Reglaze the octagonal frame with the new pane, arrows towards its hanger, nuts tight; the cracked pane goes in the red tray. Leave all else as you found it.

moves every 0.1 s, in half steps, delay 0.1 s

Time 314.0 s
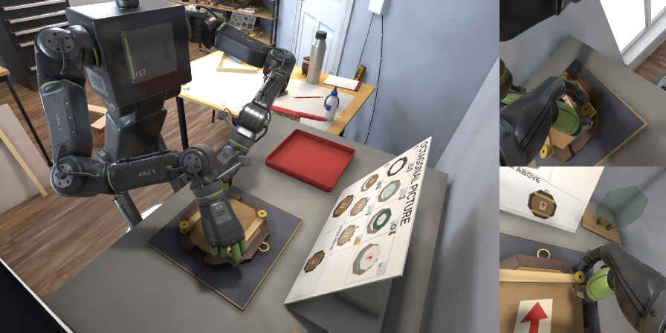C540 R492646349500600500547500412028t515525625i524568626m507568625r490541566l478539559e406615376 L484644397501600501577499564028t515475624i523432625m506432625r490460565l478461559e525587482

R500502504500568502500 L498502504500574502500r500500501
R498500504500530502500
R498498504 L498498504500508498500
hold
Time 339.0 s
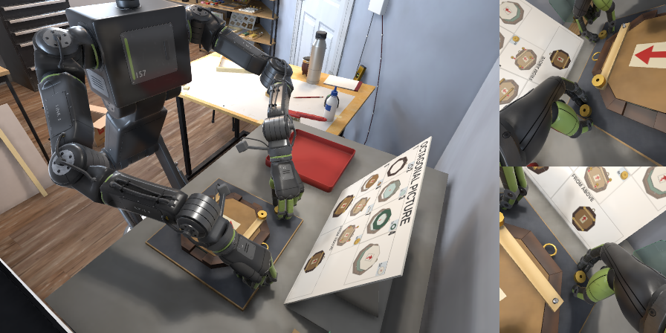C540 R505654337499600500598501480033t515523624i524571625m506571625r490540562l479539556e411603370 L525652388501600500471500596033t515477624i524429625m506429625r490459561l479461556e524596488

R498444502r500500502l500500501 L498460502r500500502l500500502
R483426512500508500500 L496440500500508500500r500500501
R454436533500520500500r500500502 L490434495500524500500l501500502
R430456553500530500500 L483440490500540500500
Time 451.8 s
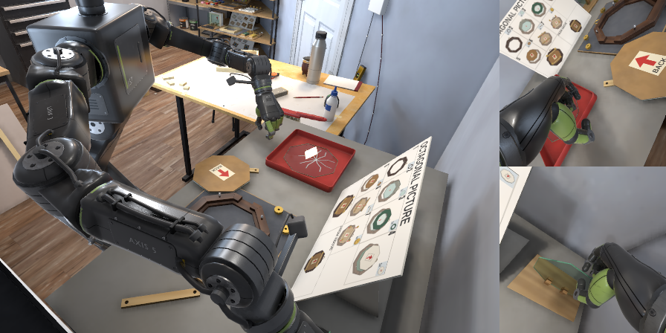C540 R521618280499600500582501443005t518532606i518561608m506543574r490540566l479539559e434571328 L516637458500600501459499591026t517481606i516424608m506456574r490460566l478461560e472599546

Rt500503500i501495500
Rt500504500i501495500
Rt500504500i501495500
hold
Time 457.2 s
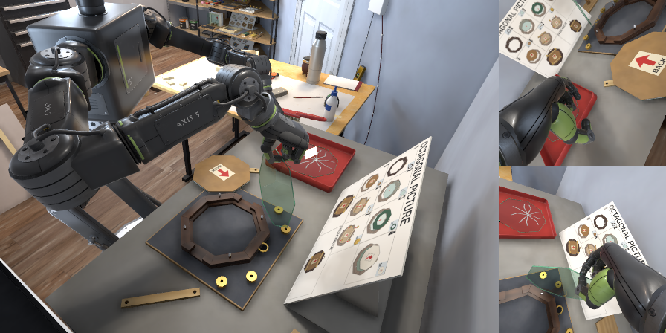C540 R520602377500600500596500526000t518538606i519550608m507545563r490542556l478541551e435569329 L516637458500600501459499591026t517481606i516424608m506456574r490460566l478461560e472599545

R495496580500480500500
R495496564500484500500
R495496548500488500500
R495496526500492500500t502514492i503486488m500500499r500501499l500501500
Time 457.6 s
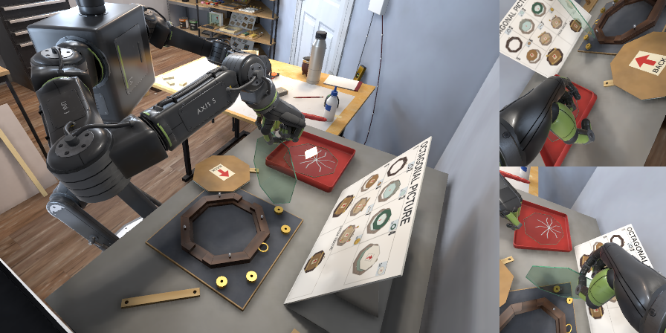C540 R520602394500600500591500540000t518538606i519550608m507545563r490542556l478541551e443570333 L516637458500600501459499591026t517481606i516424608m506456574r490460566l478461560e472599545

R497498510
hold
hold
hold
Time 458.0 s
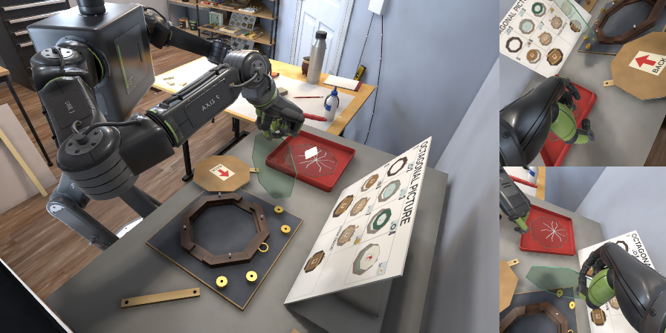C540 R520602397500600500590500544000t518538606i519550608m507545562r490543556l478542551e445570335 L516637458500600501459499591026t517481606i516424608m506456574r490460566l478461560e472599545

hold
R498496500
hold
R498498500
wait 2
R498496502
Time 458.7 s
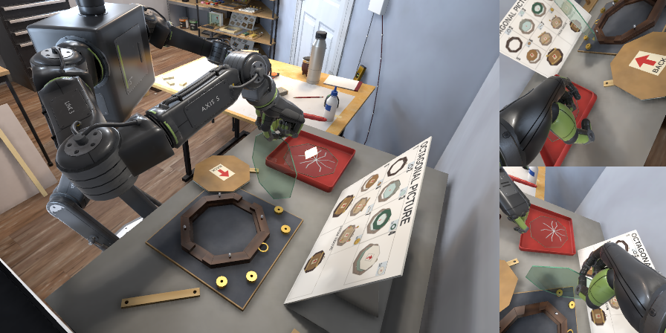C540 R520602397500600500590500544000t518538606i519550608m507545562r490543556l478542551e445570334 L516637458500600501459499591026t517481606i516424608m506456574r490460566l478461560e472599545

B500501497
B501504488
B502508476
B503512463
B504516451
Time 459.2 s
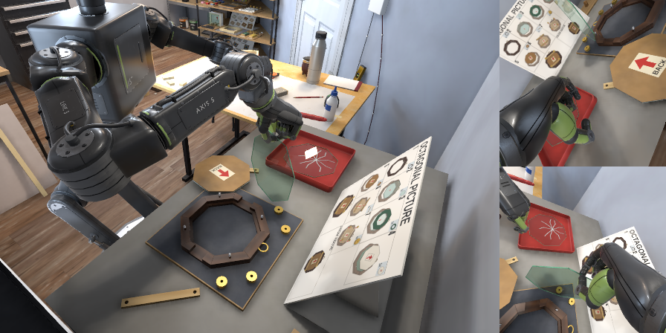C540 R518602394500600500591500540000t518538606i519550608m507545562r490543556l478542551e441570334 L517637455500600501462499593026t517481606i516424608m506456574r490460566l478461560e475599544

B505519441
B505522434
B506524428
B506525424
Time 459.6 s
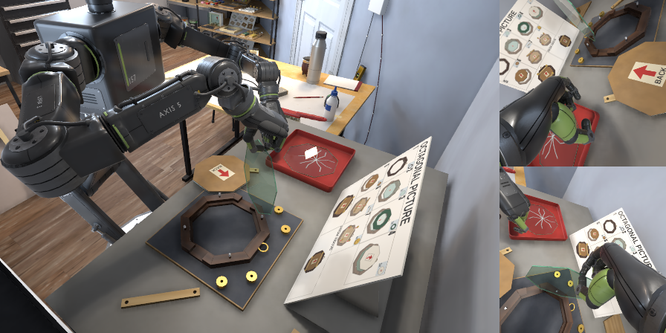C540 R509602382500600500597500525000t518538606i519550608m507545562r490543556l478542551e423570336 L518637443500600501478499598026t517481606i516424608m506456574r490460566l478461560e492599537

B507525422
B507525423
B506524427
B505521434
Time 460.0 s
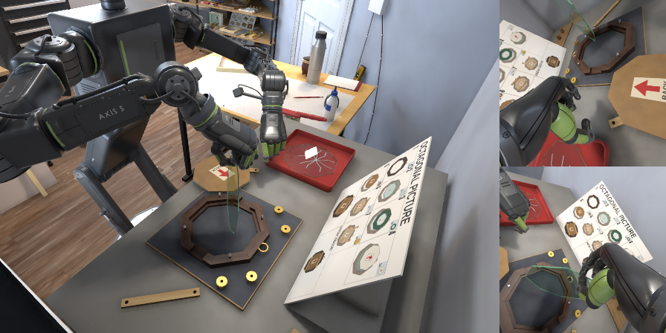C540 R493602368500600500600500502000t518538606i519550608m507545562r490543556l478542551e399570343 L516637425500600501501499600026t517481606i516424608m506456574r490460566l478461560e512599523

B505519440
B504517449
B503513461
Ri504485487 B502508474
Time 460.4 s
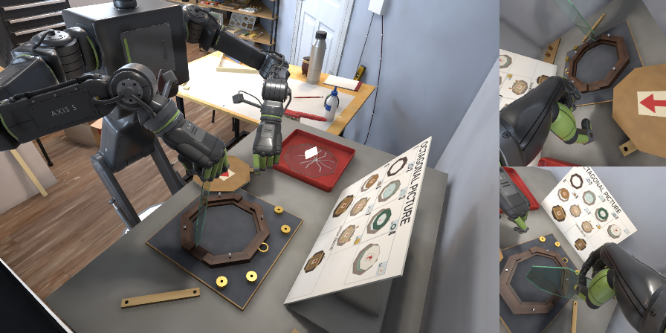C540 R480602361500600500599500485000t518538606i519550608m507545562r490543556l478542551e381570352 L512637413500600501517499598026t517481606i516424608m506456574r490460566l478461560e525599509

B501504486
hold
hold
hold
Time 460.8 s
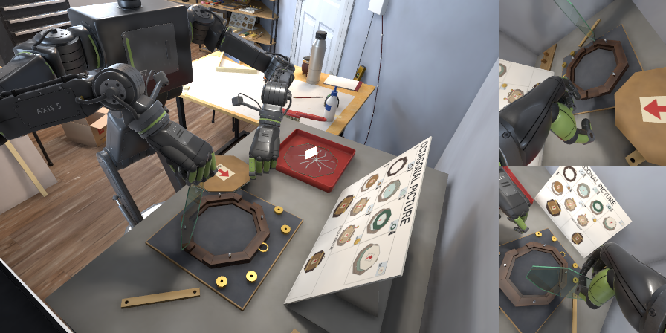C540 R475602358500600500598500479000t517538606i519550608m507545562r490543556l478542551e377570356 L510637408500600501524499597026t517481606i516424608m506456574r490460566l478461560e528599505

hold
R502496504500498500500
R501498506503492494500
R503500508505484487500 L498498504
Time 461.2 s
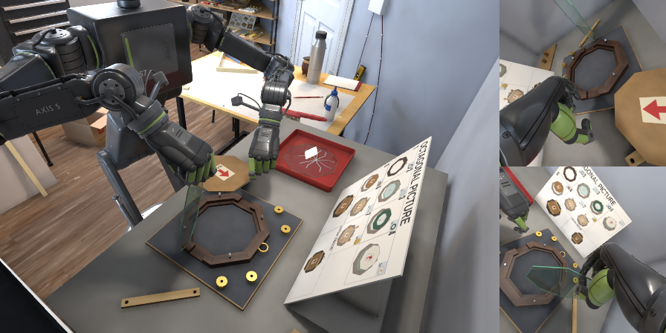C540 R475602358500600500598500479000t517538606i519550608m507545562r490543556l478542551e377570355 L509637408500600501524499597026t517481606i516424608m506456574r490460566l478461560e528599505

R505500511508476481500
R506500515511468477500
R508502515513464473500 L498498502
R510502515513462471500
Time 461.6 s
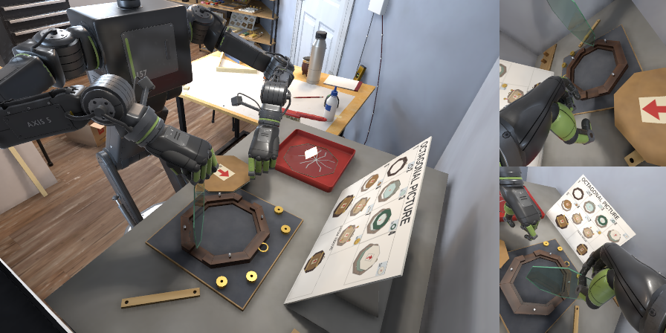C540 R476603360512599507599488496000t517538606i519550608m507545562r490543556l478542551e373573356 L509637409500600501524499597026t517481606i516424608m506456574r490460566l478461560e528599505

R512504515513462471500 L498498504
R512504515513462471500
R512504515513462469500 L498500504
R512504517513460469500
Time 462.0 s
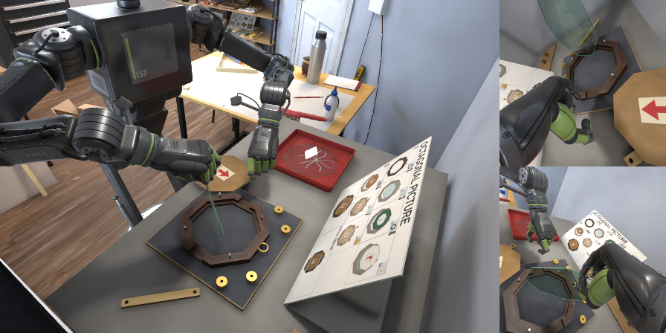C540 R480604364528593522592467521000t517538606i519550608m507545562r490543556l478542551e372581357 L509637409500600501524499597026t517481606i516424608m506456574r490460566l478461560e528599505

R512504517513460471500 L498498504
R512504517515460469500 L498498504500498500500
R514506516515462469500t503514493
R514512516513462471500
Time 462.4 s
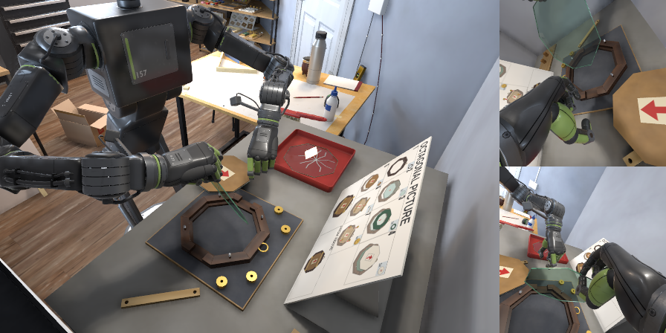C540 R483605367539582541573445540000t517538606i519550608m507545562r490543556l478542551e379591359 L508637409500600501523499597026t517481606i516424608m506456574r490460566l478461560e528600505

R512524515511464475500 L498498504
R510538515508470479500e563526517
R507542511505482487500e541518514
R501538506 L498498504
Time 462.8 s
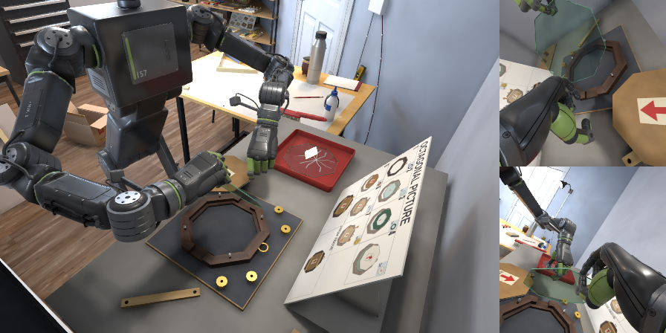C540 R486610370541570558549429551000t517538606i519550608m507545562r490543556l478542551e392599363 L508637409500600501523499597026t517481606i516424608m506456574r490460566l478461560e528600505

R498522502
R498504502
hold
hold
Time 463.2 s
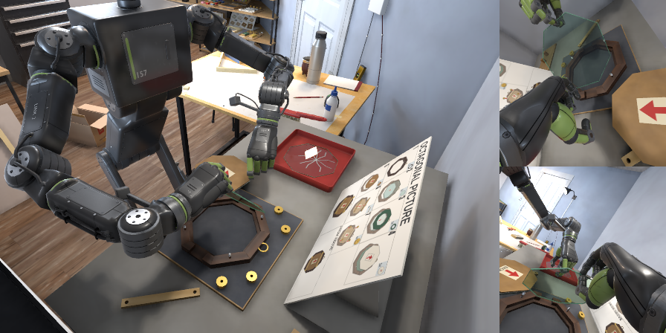C540 R486615371541569560546428551000t517538606i519550608m507545562r490543556l478542551e394601364 L508637409500600501523499597026t517481606i516424608m506456574r490460566l478461560e528600506

R499502506
R501508508502502500500
R501514508
R501514506
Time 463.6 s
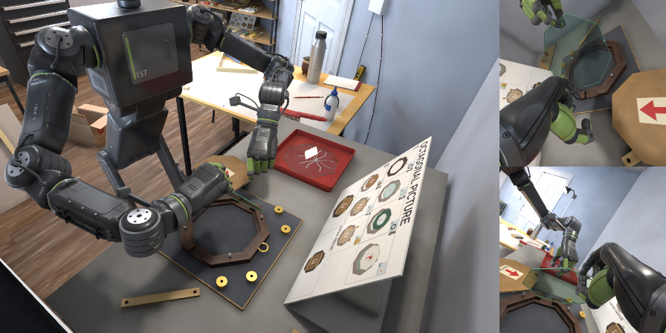C540 R487616372541569560547428551000t517538606i519550608m507545562r490543556l478542551e394602364 L508637409500600501523499597026t517481606i516424608m506456574r490460566l478461560e528600506

R500514504
R500512504
R496512500
R492512495
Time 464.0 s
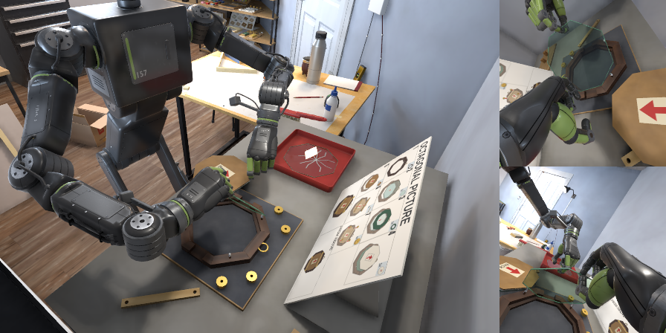C540 R487620372541568560547427550000t517538606i519550608m507545562r490543556l478542551e394603365 L508637409500600501523499597026t517481606i516424608m506456574r490460566l478461560e528600506

R487518487
R486520482
R489514489
R496504498
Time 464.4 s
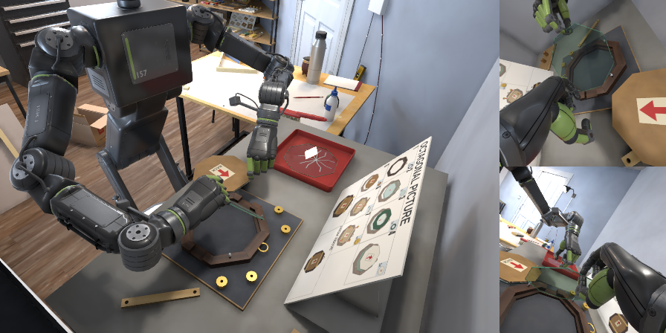C540 R485624369541568560547427550000t517537606i519550608m507545562r490543556l478542551e394604366 L508637409500600501523499597026t517481606i516424608m506456574r490460566l478461560e528600506

hold
hold
R501498508492492497500t502510495i503488490
R501498510487484495500t501504498i501496497
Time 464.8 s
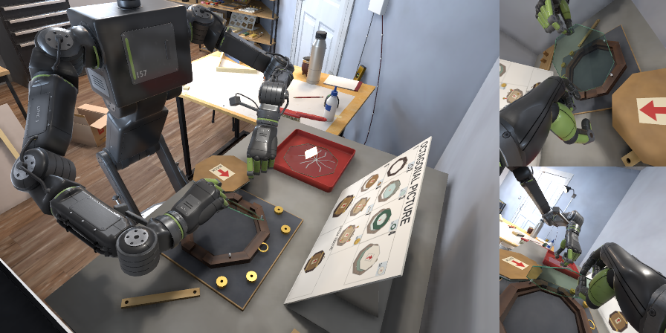C540 R484625368541568560546427551000t517537606i519550608m507545562r490543556l478542551e394604366 L508637409500600501523499597026t517481606i516424608m506456574r490460566l478461560e528600506

R499504506488486495500t500499500i500501500
R496512500t500497500i500503501
R492516497t500494500i499505501
R492516495496500502500t499483500i497521500m500499505r500500503l501498504
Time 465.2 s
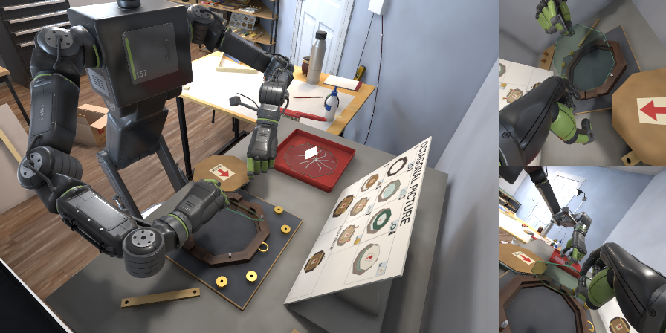C540 R484627368538571559540430559000t518535606i519552608m507545562r490543556l478542551e398603366 L508637409500600501523499597026t517481606i516424608m506456574r490460566l478461560e528600506

R493518493494500503500t496476501i497524499m500499506r500499503l500499503
R493522491491500505500t496480500i498518499m500500506r500498507l501498506
R491528489489500507500t497487498i499507499m500500506r500499503l500499503
R491532487489500507500t500494498m500500506l500500503e508488497
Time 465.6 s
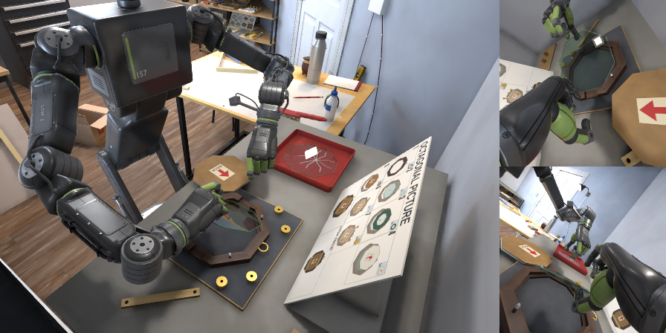C540 R482632366536575556542434562032t514512608i516575608m507544569r490541561l478540556e399603366 L508637409500600501523499597026t517481606i516424608m506456574r490460566l478461560e528600506

R491534489487500507500r500500502l500500502e506492497
R491532491487500509500t502499497e506496501
R492530495487500509500t501500497e506498501
R494524497489500507500t501501497r500500502l501500501
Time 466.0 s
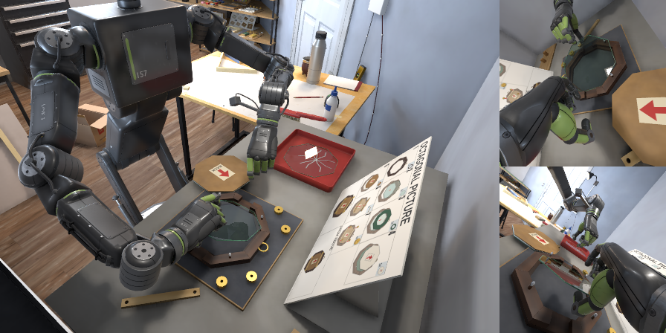C540 R480640363531581549545442567034t515511608i516576607m507544574r490541563l478539558e399602365 L508637409500600501523499597026t517481606i516424608m506456574r490460566l478461560e528600506

R496514498r500500502
R498504500496500502500t501500498
Rr500499501
Rt501499498
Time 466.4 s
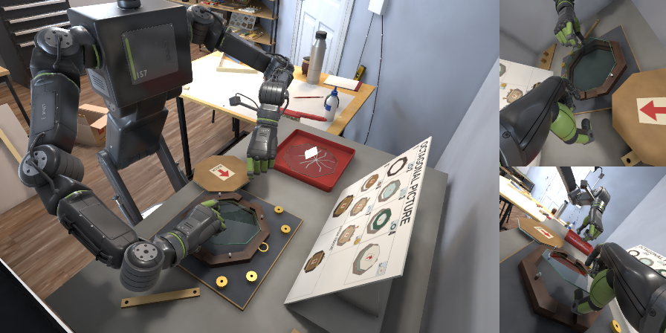C540 R480643362529584545547446570031t516513608i516576607m507544574r490541565l479539559e400602365 L508637409500600501523499597026t517481606i516424608m506456574r490460566l478461560e528600506

Rt501499498
R498504504498500502500t500500498
R498510504
R498516504496500504500t500499499
R500520504491500505500t500499499
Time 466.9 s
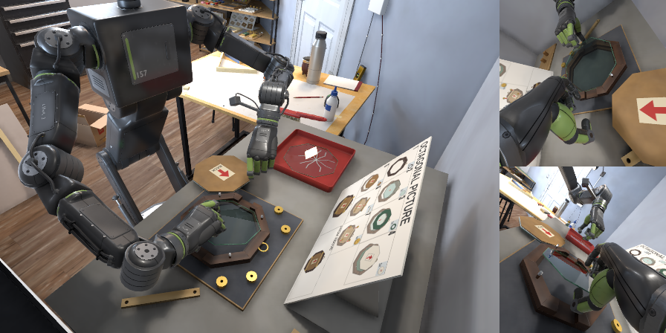C540 R479644362529585545547447570030t516515607i516576607m507544574r490540566l479539559e400602366 L508637409500600501523499597026t517481606i516424608m506456574r490460566l478461560e528600506

R500522504491500505500
R500520504491500505500
R500518504494500503500t499499499
R500514504496500502500
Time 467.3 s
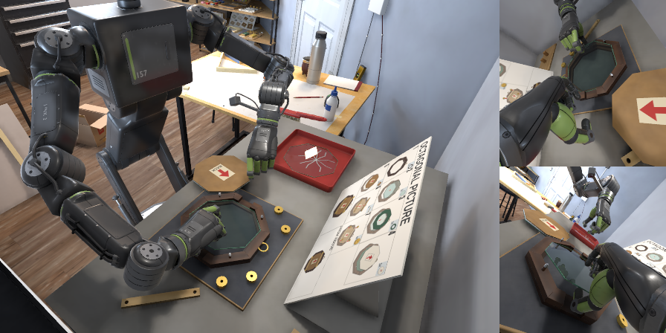C540 R479649362525588540549453573030t516515607i516576607m507544574r490540566l479539559e400602366 L508637409500600501523499597026t517481606i516424608m506456574r490460566l478461560e528600506

R498508502t499499500
R498500502498500502500
hold
hold
